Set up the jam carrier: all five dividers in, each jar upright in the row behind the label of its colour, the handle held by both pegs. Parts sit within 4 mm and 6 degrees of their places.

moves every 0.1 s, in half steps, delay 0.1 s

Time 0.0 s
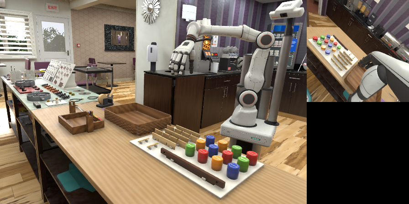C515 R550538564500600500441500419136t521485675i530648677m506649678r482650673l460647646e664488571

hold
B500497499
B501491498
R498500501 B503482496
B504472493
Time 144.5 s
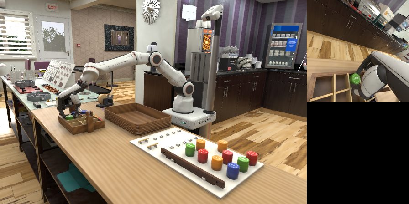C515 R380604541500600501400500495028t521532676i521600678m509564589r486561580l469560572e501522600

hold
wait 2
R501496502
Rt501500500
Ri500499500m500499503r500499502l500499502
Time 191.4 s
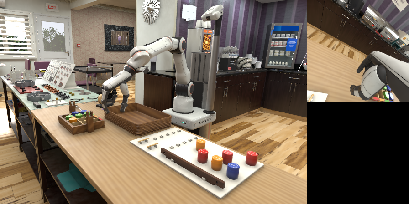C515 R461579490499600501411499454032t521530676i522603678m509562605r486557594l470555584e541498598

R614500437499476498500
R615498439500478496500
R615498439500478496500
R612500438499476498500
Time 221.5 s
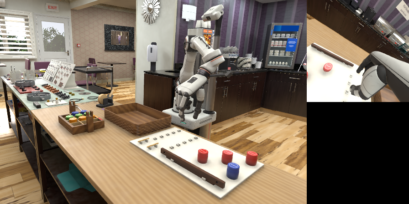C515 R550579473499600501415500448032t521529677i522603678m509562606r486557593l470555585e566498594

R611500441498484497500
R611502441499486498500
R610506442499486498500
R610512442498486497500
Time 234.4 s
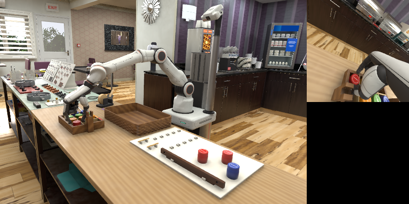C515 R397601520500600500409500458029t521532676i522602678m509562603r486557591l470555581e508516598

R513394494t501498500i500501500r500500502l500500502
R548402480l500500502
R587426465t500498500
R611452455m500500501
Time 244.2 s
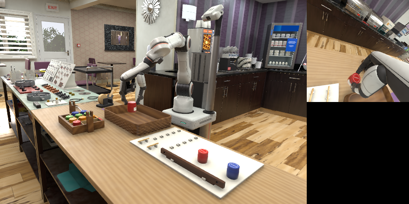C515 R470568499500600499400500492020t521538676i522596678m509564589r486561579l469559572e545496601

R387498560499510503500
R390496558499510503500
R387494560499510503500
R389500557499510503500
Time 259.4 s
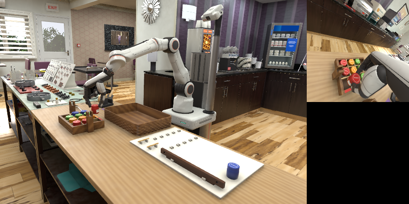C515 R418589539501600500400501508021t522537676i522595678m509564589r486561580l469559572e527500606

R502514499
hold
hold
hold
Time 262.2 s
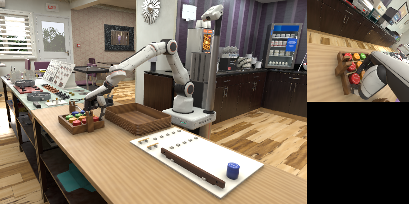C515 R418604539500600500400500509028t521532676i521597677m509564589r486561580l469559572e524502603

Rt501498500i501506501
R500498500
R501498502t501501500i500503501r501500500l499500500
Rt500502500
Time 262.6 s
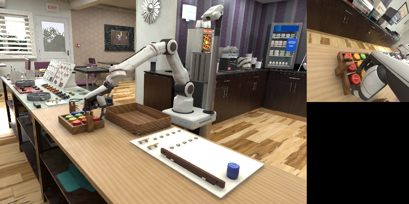C515 R418604538500600500400500509032t522530676i522602678m509564589r486561580l469559572e524502603

hold
Ri499500500r499500500l501500500
hold
R501498502i499499500
R501492502e500494500
R501482502e500482500
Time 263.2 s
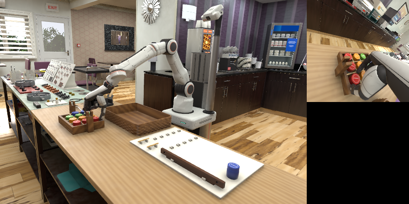C515 R418604539500600500400500509030t522532676i521602678m509564589r486561580l468559572e525502603

R501468502m500498505r500498503l500499502e500470500
R501458502m500499508r500499505l501497507e500462500
R501450502m500499508r500499505l501498505e501458502
R501446502t499500501m499500509r500498509l502497505e501456502
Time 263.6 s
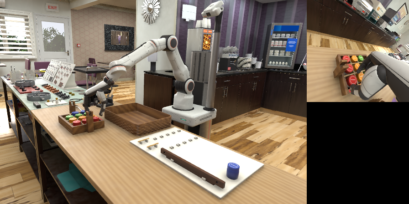C515 R418595539500600500400500509030t522532676i521602678m509563596r486559585l469557577e525494604

R501448502m499499508l501498504e501456502
R501454502m500500503r500499507l501498504e500458500
R501458502m500500503e499460498
R501460502m500500503l501500502e499460498
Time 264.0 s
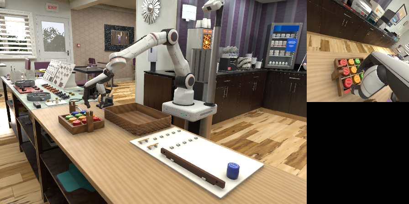C515 R418585539500600500400500509029t521531677i521602678m509562603r486557593l470554582e525484604

R501460502l500501502e499460498
R501458502e499460498
R501458502e500460500
R501456502e500460500
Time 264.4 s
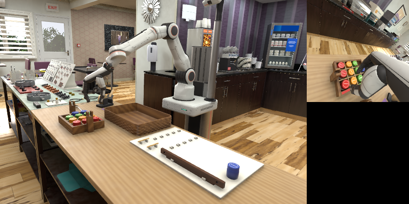C515 R418576539500600500400500509029t521531677i521602678m509562605r486557594l470555584e525476604

R501458502e500460500
R501460502e499460498
R503460501e499460498
R503458501e500458500
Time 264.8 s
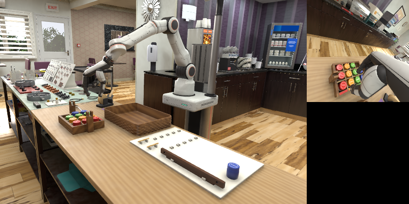C515 R418567539500600500400500509029t521531677i521602678m509562605r486557594l470555584e525467604

R501462502e497460499
R501472502e496466498
R501484502e496480498
hold
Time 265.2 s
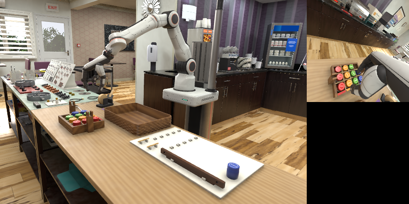C515 R418562538500600500400500509029t521531677i521602678m509562605r486557594l470555584e524459603

R501498502
hold
hold
R503498501
R517498490500496500500t500498500i500501500
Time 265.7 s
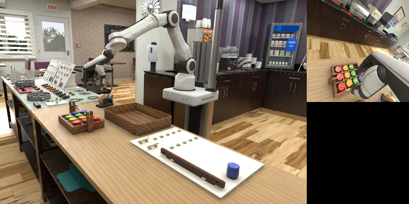C515 R418562538500600500400500509029t521531677i521602678m509562605r486557594l470555584e525460603

R538498474500494500500
R567496452501490502500
R588498434501484502500
R601498424503480501500
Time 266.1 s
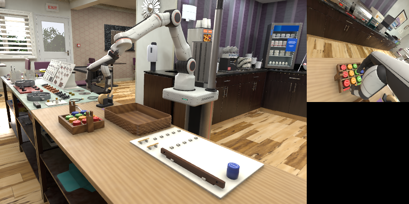C515 R431562528499600501400499501032t521530677i522603678m509562605r486557594l470555584e531457602

R604498422503476501500
R607498422503474501500
R609498421503472501500
R608500420503470501500
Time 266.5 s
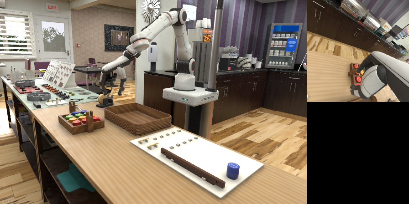C515 R454561511496600503402497482032t521530677i522603678m509562605r486557594l470555584e539456600

R606500421503468501500
R606498421503468501500
R607498422503466501500
R605498423502466499500
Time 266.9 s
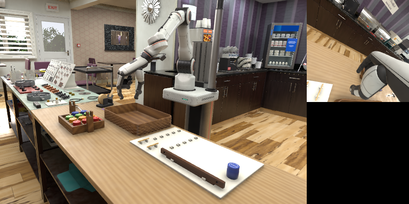C515 R477562494493600506409496459032t521530677i522603678m509562605r486557594l470555584e545456596

R605498423502464499500
R605498423503464501500
R606498421503464501500
R604498424503464501500
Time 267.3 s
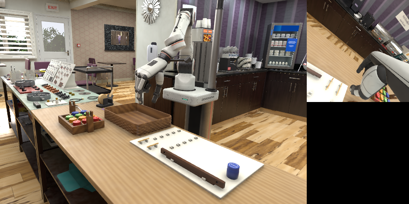C515 R501562476489599507423496436032t521530677i522603678m509562605r486557594l470555584e551458590

R605498423501462502500
R604500424500464500500
R606502421502464499500
R604506422503464501500
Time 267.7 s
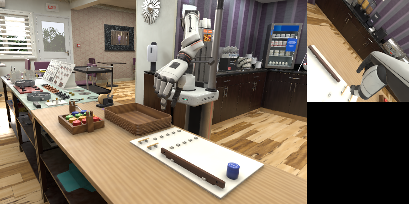C515 R524562459486599507444497417032t521530677i522603678m509562605r486557594l470555584e556463582

R607510422501464502500
R605514423500466500500
R601520424500468500500
R601528424500468500500
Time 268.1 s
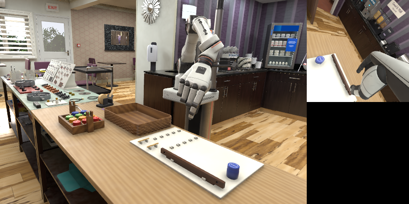C515 R547566442482598506467499406032t521530677i522603678m509562605r486557594l470555584e562473571

R601536424500470500500
R596548427500472500500
R588562434500474500500
R572574446497478499500
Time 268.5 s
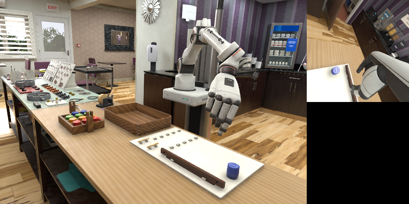C515 R568576426480598505487502401032t521530677i522603678m509562605r486557594l470555584e569491558

R555580459497482499500
R534578475497486499500
R515568486497490499500
R504550495496494498500
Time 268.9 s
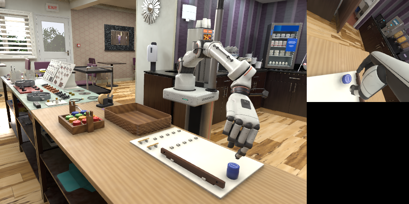C515 R577593419478598503499503400032t521530677i522603678m509562605r486557594l470555584e572506551

R499532498
R498514501
hold
R499496503500500500500
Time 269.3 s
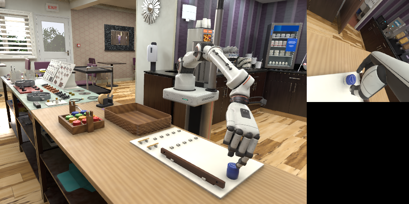C515 R577598419479598502500502400032t521530677i522603678m509562605r486557594l470555584e572508551

hold
hold
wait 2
R498496504
hold
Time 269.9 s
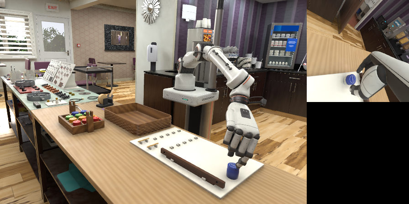C515 R577598419479598502500502400032t521530677i522603678m509562605r486557594l470555584e572508551

hold
hold
R500508504
R500520504497498499500
R500526504
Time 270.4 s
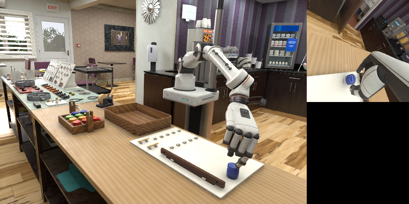C515 R577599419479598502500502400032t521530677i522603678m509562605r486557594l470555584e572508551

R499524503497500499500t500502500
R499516503i500498500
R499512503
R499504503
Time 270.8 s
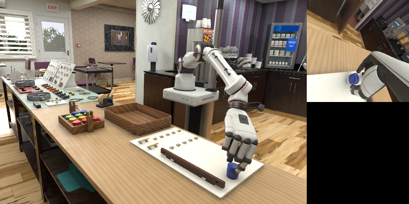C515 R577604419479598501500501400030t521531677i522602678m509562605r486557594l470555584e572510550

hold
hold
Rt500504500i500497500
Rt500506500i500495500
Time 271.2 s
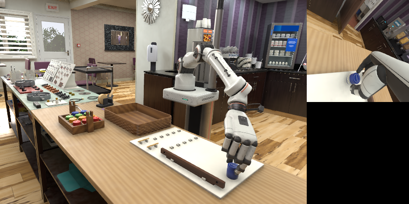C515 R577605419479598500500500400028t521532677i522601678m509562605r486557594l470555584e572510550

Rt500506500i500495500
Rt500504500i500495500
Rt500503499i500497499
Rt500508498i500492498m500500497r500500497l501501498
Rt501513497i501487497m500499495r500500496l501501496
